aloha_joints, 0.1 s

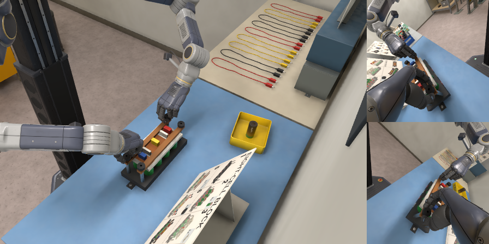R joints 56 66 -104 93 98 -59 -66, 400 -123 114, 1 -1 -100, -10 99 -1, 18, tips 14 30 124, 23 62 124, 6 64 125, -10 43 56, -22 42 51. L joints 51 64 -101 91 96 -61 -64, 404 98 114, 0 1 -100, 14 99 1, 17, tips 16 -30 124, 24 -63 125, 6 -61 124, -10 -43 56, -22 -42 51. Torso joints 722. Base. Camera 829 -519 889, -34 59 -73, 83 55 5
[0.884, 1.110, -1.763, 1.593, 1.672, -1.061, -1.114, 0.18, 0.016, -0.030, 0.124, 0.024, -0.063, 0.125, 0.006, -0.061, 0.124, -0.010, -0.043, 0.056, -0.022, -0.042, 0.051, 0.970, 1.149, -1.818, 1.627, 1.711, -1.025, -1.144, 0.19, 0.014, 0.030, 0.124, 0.023, 0.062, 0.124, 0.006, 0.064, 0.125, -0.010, 0.043, 0.056, -0.022, 0.042, 0.051, 0.722, 0.000, 0.000, 0.000]

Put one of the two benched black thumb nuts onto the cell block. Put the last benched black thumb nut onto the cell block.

[0.731, 1.128, -1.696, 1.431, 1.790, -1.288, -1.479, 0.03, 0.016, -0.043, 0.120, 0.023, -0.056, 0.123, 0.006, -0.057, 0.123, -0.010, -0.042, 0.057, -0.022, -0.042, 0.051, 1.085, 1.136, -1.897, 1.781, 1.452, -0.821, -0.655, 0.03, 0.016, 0.040, 0.122, 0.023, 0.059, 0.124, 0.006, 0.058, 0.123, -0.010, 0.043, 0.056, -0.022, 0.042, 0.051, 0.722, 0.000, 0.000, 0.000]
